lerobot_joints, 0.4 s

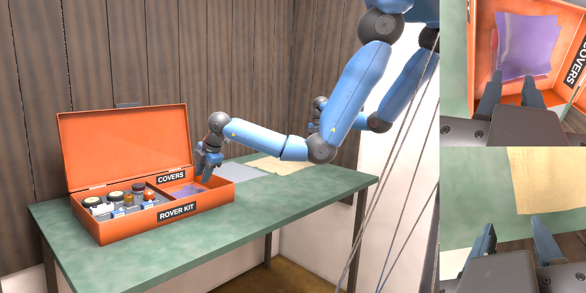R joints 7 22 83 0 -104 -98, 564 -277 98, 1 0 -100, 100 0 1, 50. L joints 36 14 93 14 -87 56, 528 478 116, 42 0 -91, 91 0 42, 30. Torso joints 735. Base. Camera -348 1118 492, 75 -62 -24, -63 -77 1
{"right_j1.pos": 7.3, "right_j2.pos": 21.9, "right_j3.pos": 82.7, "right_j4.pos": 0.2, "right_j5.pos": -104.3, "right_j6.pos": -97.5, "right_grip.pos": 53, "left_j1.pos": 36.4, "left_j2.pos": 14.5, "left_j3.pos": 93.4, "left_j4.pos": 14.2, "left_j5.pos": -87.4, "left_j6.pos": 55.6, "left_grip.pos": 32, "t1.pos": 734.9, "forward.pos": 0.0, "left.pos": 0.0, "turn_left.pos": 0.0}

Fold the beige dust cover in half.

{"right_j1.pos": 7.3, "right_j2.pos": 21.9, "right_j3.pos": 82.8, "right_j4.pos": 0.2, "right_j5.pos": -104.4, "right_j6.pos": -97.5, "right_grip.pos": 53, "left_j1.pos": 24.7, "left_j2.pos": 12.5, "left_j3.pos": 100.2, "left_j4.pos": 7.0, "left_j5.pos": -97.0, "left_j6.pos": 67.2, "left_grip.pos": 32, "t1.pos": 734.9, "forward.pos": 0.0, "left.pos": 0.0, "turn_left.pos": 0.0}
